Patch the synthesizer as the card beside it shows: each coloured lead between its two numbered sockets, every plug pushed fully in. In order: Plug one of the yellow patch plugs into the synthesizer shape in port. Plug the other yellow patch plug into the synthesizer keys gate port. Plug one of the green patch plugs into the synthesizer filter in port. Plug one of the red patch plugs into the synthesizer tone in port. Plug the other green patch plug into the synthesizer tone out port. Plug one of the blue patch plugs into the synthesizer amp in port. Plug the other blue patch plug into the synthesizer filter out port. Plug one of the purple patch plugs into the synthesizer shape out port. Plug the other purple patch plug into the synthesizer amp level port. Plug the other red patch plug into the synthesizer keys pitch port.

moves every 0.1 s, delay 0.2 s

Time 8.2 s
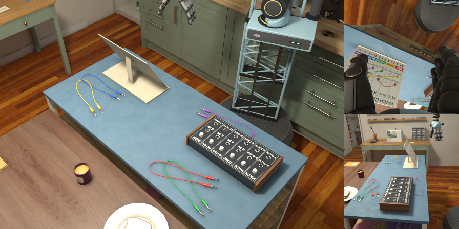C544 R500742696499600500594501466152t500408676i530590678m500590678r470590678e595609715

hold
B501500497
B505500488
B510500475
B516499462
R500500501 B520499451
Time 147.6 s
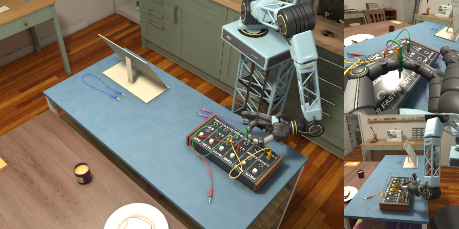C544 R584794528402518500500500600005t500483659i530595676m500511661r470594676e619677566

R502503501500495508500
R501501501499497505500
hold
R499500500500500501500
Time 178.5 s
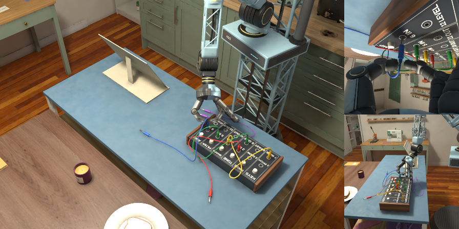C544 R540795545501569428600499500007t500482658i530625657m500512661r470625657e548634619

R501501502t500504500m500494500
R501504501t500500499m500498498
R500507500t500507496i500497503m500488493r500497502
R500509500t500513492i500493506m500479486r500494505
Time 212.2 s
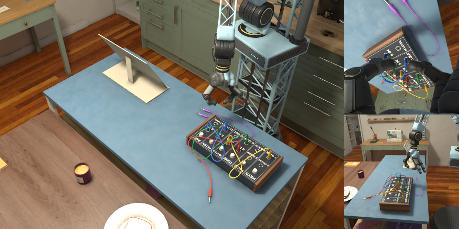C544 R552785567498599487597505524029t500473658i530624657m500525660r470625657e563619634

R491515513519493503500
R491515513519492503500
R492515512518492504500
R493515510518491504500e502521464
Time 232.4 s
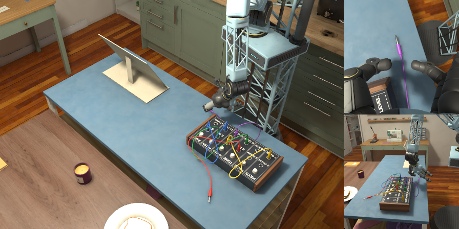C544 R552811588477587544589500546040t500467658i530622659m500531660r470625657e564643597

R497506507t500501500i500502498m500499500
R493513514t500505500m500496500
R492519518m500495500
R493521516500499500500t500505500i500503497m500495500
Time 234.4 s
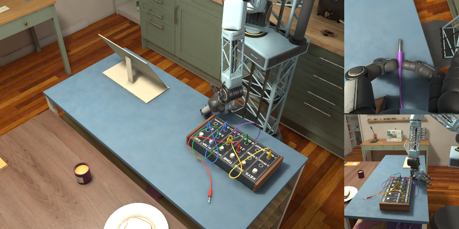C544 R548824595476587544588500547006t500481657i530618663m500510659r470623659e561652590

R501500501i500493505r500492506
R501493501t500516491i500495504m500476484r500492505
R500485501499500499500i500493504r500492505
R499475501494502499500t500515491i500496502m500478485r500493504
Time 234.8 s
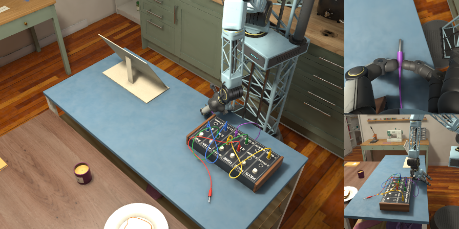C544 R548824595476587544588500547005t500481658i530611668m500510660r470612667e561651591

R499468502489503498500t500512493m500481488r500492504
R500465502485504497500t500509495i500504498m500486492r500492504
R500466502483504497500t500508495m500487492r500493503
R499468500482504497500r500494503
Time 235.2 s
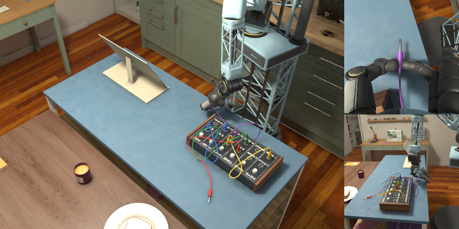C544 R548813595479591535589503545005t500481658i530601674m500510660r470602673e562637605

R500468497482504497500t500510495i500503498m500485491
R500469493482504497500t500508495i500501499m500487492r500496501
R500470489482503496500r500498500
R501472485482502496500t500510494i500499501m500485491
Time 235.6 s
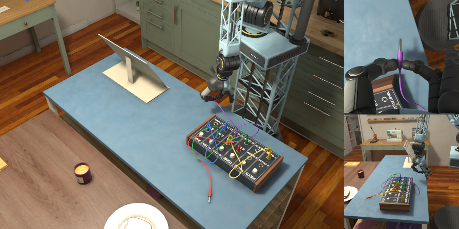C544 R548800594484598512592510538005t500481658i530607671m500510660r470595676e566622626

R500475483482501496500t500512493i500497502m500483489r500501500
R501480483484500496500t500513492i500498501m500480487
R501485484487500496500t500515491i500500499m500478485r500501500
R500488486489500496500t500516490i500500499m500476483
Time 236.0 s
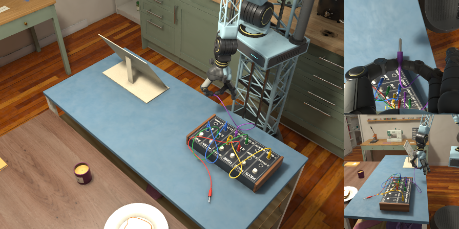C544 R549789587490599487594514532005t500481658i530605672m500510660r470594676e568614642

R501489486489499496500i500497502
R501491487490499496500i500493503
R501492487490499496500i500494503
R501492486490499496500
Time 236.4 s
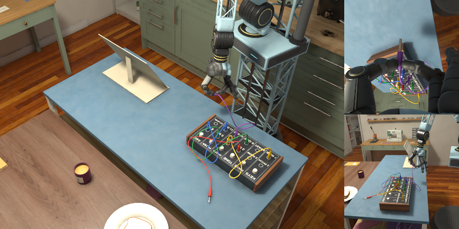C544 R550783581495596472594514531005t500481658i530603673m500510660r470594676e563613651

R501491486490499496500i500496501
R500492485490499496500t500515491m500478485
R500492485490498495500t500516490i500497501m500476483
R501492483489498494500
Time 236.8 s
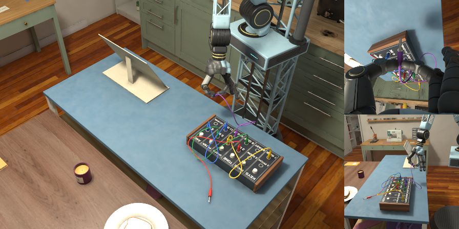C544 R550780575500592460595513530005t500481658i530596676m500510660r470594676e555615658

R501491478486498493500
R501493473484497492500
R500499471483497490500e443534516
R499507474483497489500e443540506
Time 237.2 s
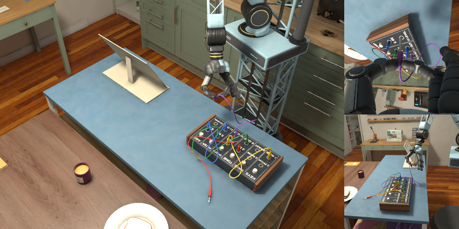C544 R551776567509583446595510531005t500481658i530594676m500510660r470594676e539622667

R501520483483497489500e444545496
R501530492485497490500e447549491
R500534499488498492500e453548490
R500530501492499495500t500514491m500479486r500499500e463542492
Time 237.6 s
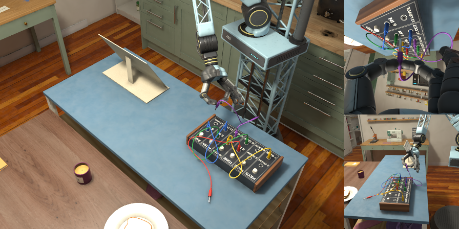C544 R551780557523567429594503533005t500481658i530594676m500510660r470594676e517639666

R501523501t500511493i500497501m500484490r500497501e477528493
R501514500499500499500t500508495m500488493e489514493
R501507500i500499501r500499501
Ri500501500m500489494r500501500
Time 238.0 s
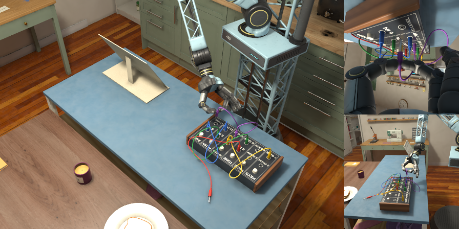C544 R551791557528558424594500534005t500481658i530593677m500510660r470593677e506652663

hold
Ri500501499r500501499
Rr500501499
hold
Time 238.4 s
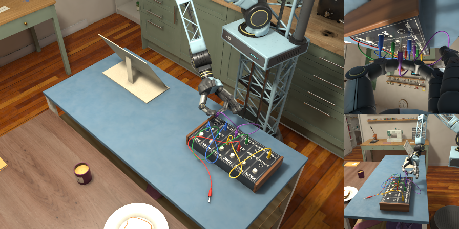C544 R552792557528558424594500534005t500481658i530593677m500510660r470593677e505652662

hold
hold
hold
R500500501498501499500
R500501501495502498500
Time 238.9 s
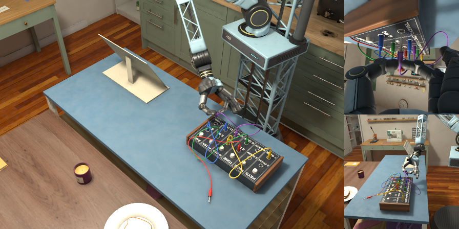C544 R552792557528558424594500534005t500481658i530594676m500510660r470594676e506652662

R499503502491504497500
R499503502489505496500
R499504503487506496500i500501500m500488493r500501500
R499503503486506497500m500489494
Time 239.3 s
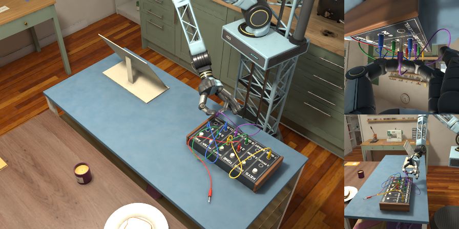C544 R551793558526547415596499529005t500481658i530594676m500510660r470594676e500660664

R499504502486506497500m500488493
R500503502487506497500r500499500
R501504502487506497500t500509495m500486492
R501504502487506497500i500499501m500487492r500499501e478554515
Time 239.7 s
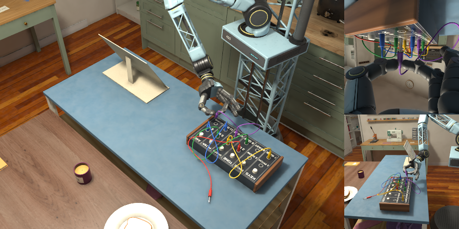C544 R551794558520529406598500521005t500481658i530595676m500510660r470594676e490677667

R500504502487505497500t500508495m500488493e481553515
R499503502488505498500e485547512
R500502501492503499500m500489493
R500501500495502499500r500500499
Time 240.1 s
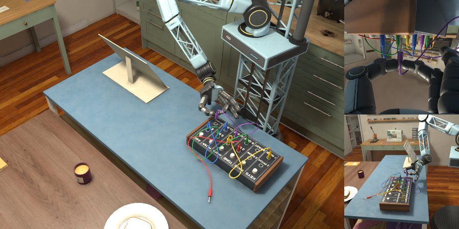C544 R551795559515514402599499515005t500481658i530594677m500510660r470594677e483697672

R500500500i500500499
hold
hold
R500502500
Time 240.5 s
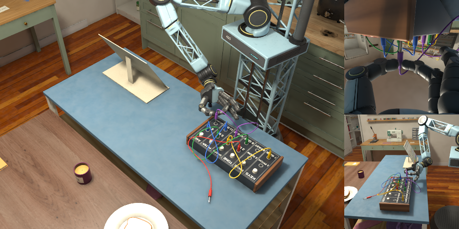C544 R551795559513509401599499513005t500482658i530593677m500510660r470593676e481702673

R500503501
R500504500
R500504500
R500505500
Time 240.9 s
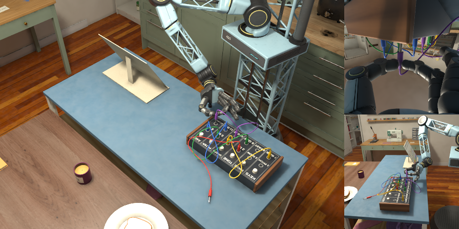C544 R551796559513509401599499513005t500482658i530594676m500510660r470594676e481703673

R500504500
R500504500
R500504500
R500505501
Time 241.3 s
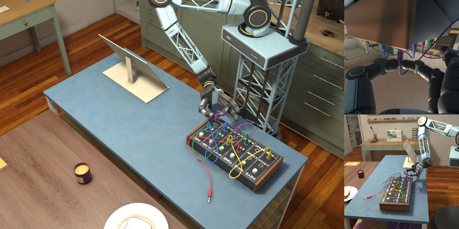C544 R551798559513509401599499513005t500482658i530594676m500510660r470594676e481705673

R500505501
R500505500
R500506500i500501500m500488492r500501500
Rt500510494m500485491
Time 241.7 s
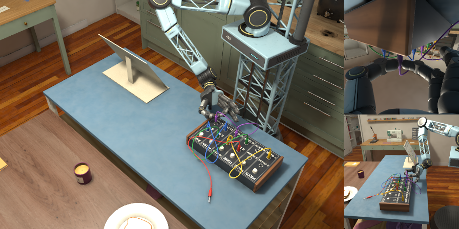C544 R551800559513509401599499513005t500482658i530594676m500510660r470594676e480707672

Rt500511493m500483489
Ri500499501r500499501
hold
Rt500509494m500486491
R499500500t500503498i500500499m500495497r500500499
Rt500499500i500501499m500501500r500501499
hold
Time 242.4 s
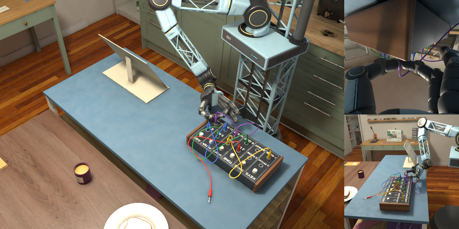C544 R551801559513509401599499513005t500481658i530594677m500510660r470594677e480708672

Rt500498500m500501500
Rt500498500m500502500
Rt500496500m500503500
Rt500494500i500510495m500508500r500510495
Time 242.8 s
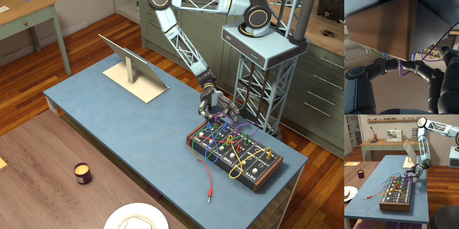C544 R551801559513509401599499513007t500480658i530595676m500511660r470595676e480707672

Ri500516491m500508500r500516491
Rt500498500i500517490r500521487
Rt500501500i500515491r500518488
Ri500511493r500513491
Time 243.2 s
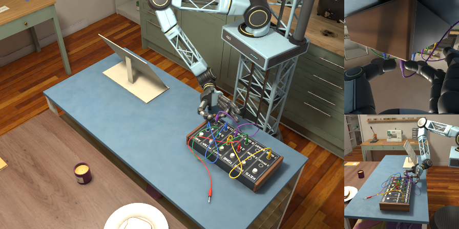C544 R551801559513509401599499513020t500475658i530606670m500519660r470606670e480707672

Ri500510492
R500499500r500504497
R499499499501500500500i500505496r500502498
R499496498507500501500t500501500
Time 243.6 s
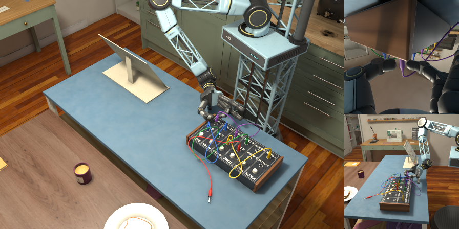C544 R551801559513509401599499513020t500476657i530622659m500520661r470623658e480707672

R500494498514500502500r500501499e511452489
R501492497518500503500e516442490
R501493498519500502500e518443494
R500492498520500502500e522443494
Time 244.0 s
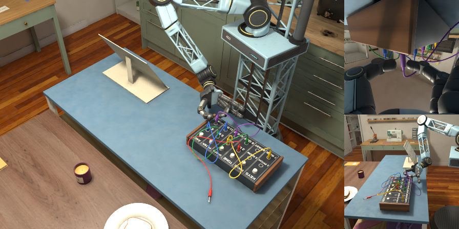C544 R550799558512525404599499513020t500477657i530625657m500520661r470625657e484692669

R501492497520500502500e525442491
R501492497519499502500e529442487
R501493497519499502500e534443483
R500495498519500502500e540441475
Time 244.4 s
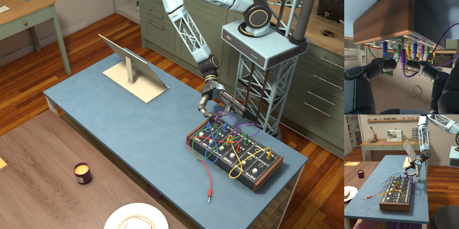C544 R551797557511547413599499512020t500477657i530625657m500520661r470625657e494670666

R501497499518500502500e543445471
R500498499512500501500
hold
hold
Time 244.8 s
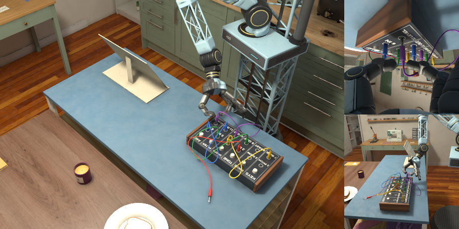C544 R551795557510567427599499513020t500477657i530625657m500520661r470625657e508650657

hold
R503499499t500501501m500498500
R505499499t500505501m500494500
R504499500t500505500
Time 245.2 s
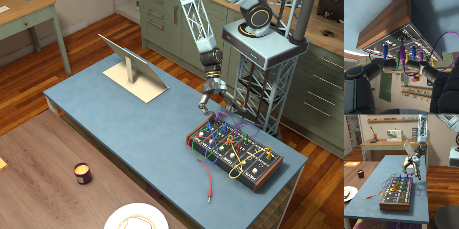C544 R551795557510569428599498513019t500477658i530625657m500520661r470625657e509649657

Rt500505500m500494500
Rt500504500m500494500
Rt500503500m500494500
R498500500t500504499m500494499
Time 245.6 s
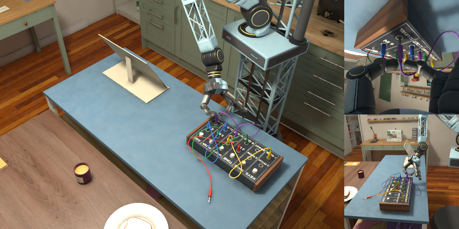C544 R552795557510569428599499513008t500482658i530625657m500514661r470625657e510649656

R497501501t500503498i500499501m500495497r500499501
R497504501t500504498i500497502m500494496r500495504
R498507500t500504498i500495504m500493496r500493506
R500508499t500504498i500494505r500492506
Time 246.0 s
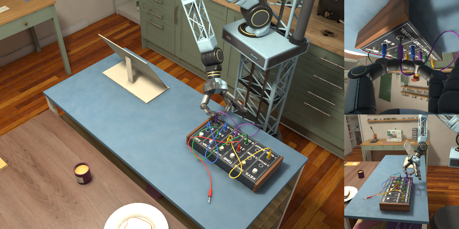C544 R551795557510569428599499513002t500485658i530624657m500509660r470624657e509649656

R500509499i500492506m500492496r500492506
Rt500505497i500492506m500491495r500492506
Ri500493505m500490495r500494504
R501503499t500506497i500495503
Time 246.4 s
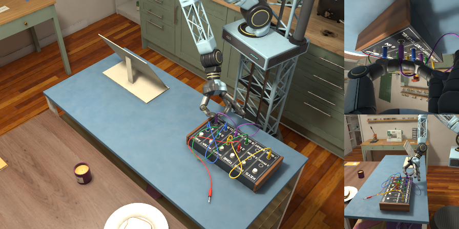C544 R551798557510569428599499513001t500485657i530616664m500509660r470615665e508651655

Rm500489494
Rt500507497m500488494
R500506499m500487493
R500509499i500499501r500499501
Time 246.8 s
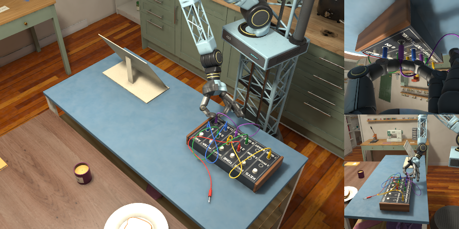C544 R551798557510569428599499513001t500485657i530609668m500509660r470610668e508651654

R501511499t500508496m500486492
R501512498
R500511499t500509496i500498501m500485491r500498501
R500511498i500497501m500484491r500497502
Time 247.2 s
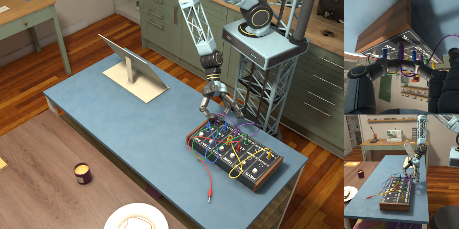C544 R551800557510569428599499513001t500485657i530609669m500509660r470609669e507653653

R501510498
Rt500510496i500498501m500482490r500497502
R501509499
Ri500498502m500481489r500497501
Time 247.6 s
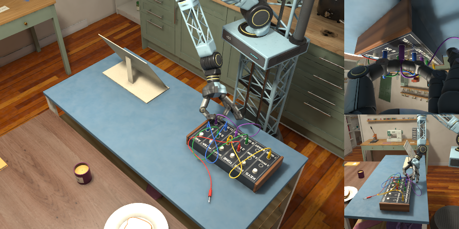C544 R551801556509569428599500513001t500486655i530606670m500510659r470606670e507654652

R501508499t500510496r500498501
R501504499t500504499i500504498m500490494r500505497e495506501
R501500499t500491502i500514491m500508499r500514491e498502503
R501497499t500482503i500516489m500520501r500518487e499499503
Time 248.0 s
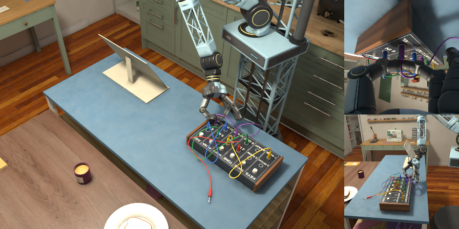C544 R551801556509569428599500513001t500486656i530604672m500510659r470604672e507654652

R501495499t500480503i500515489m500522502r500515489e500497503
R500493500t500487502r500509493e502495504
R500492500t500494500m500506500e504493506
R500486500i500502498e508487509
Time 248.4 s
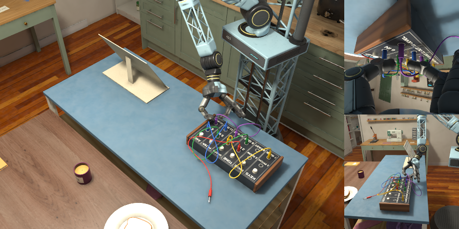C544 R551799556510569428599499513035t500470658i530623659m500528660r470623658e508652653

R500479500e512482512
R500476500e514479514
R500478500e514481515
R499481503e512484517
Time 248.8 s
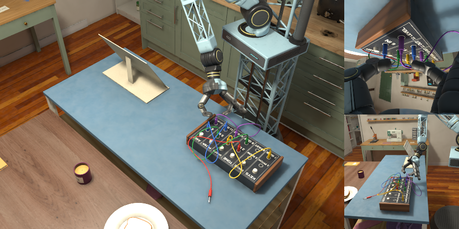C544 R551793556510569428599499513042t500466658i530623659m500531660r470625657e512646658

R499480506500500500500e512484520
R496474506502501499500e517479525
R492468499503502498500
R487473478504503497500
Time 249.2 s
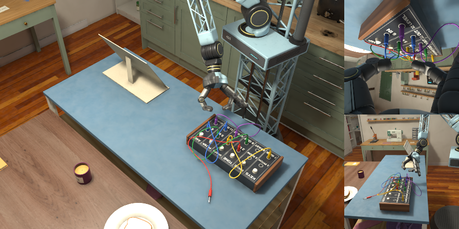C544 R550782558510570429599498512042t500466658i530623659m500531660r470625657e518638666

R484484458505504496500
R484494446506505496500
R485497446506505497500
R487498450506505498500
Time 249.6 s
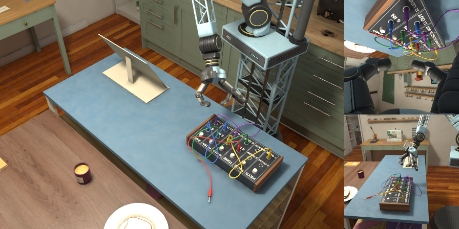C544 R545775547510574433600493507042t500466658i530623659m500531660r470625657e525633661

R487499451505505498500
R488500452505505498500
R490500455505506498500
R491500456505506499500
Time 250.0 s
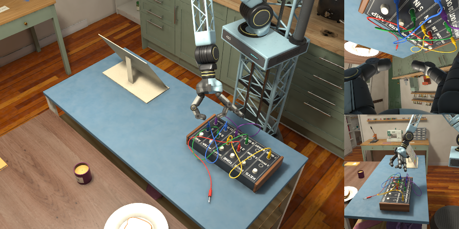C544 R540774526508578438599489499042t500466658i530623659m500531660r470625657e531634643

R492500455504506500500
R492499453504506500500e520508459
R492499451505507500500e518512458
R492500447506508500500e519515455
